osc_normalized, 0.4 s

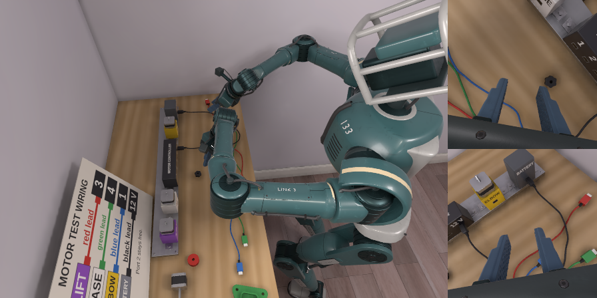R 580 -133 154, 65 0 -76, 0 -100 0, 34. L 491 115 107, 17 27 -95, 88 -47 2, 40. Base. Camera 220 655 936, 24 -59 -77, -94 -35 -2

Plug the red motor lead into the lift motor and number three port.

[0.000, 0.000, 0.000, 0.000, 0.000, 0.000, 0.39, -0.140, 0.041, 0.109, 0.277, -0.149, -0.002, 0.27, 0.000, 0.000, 0.000]
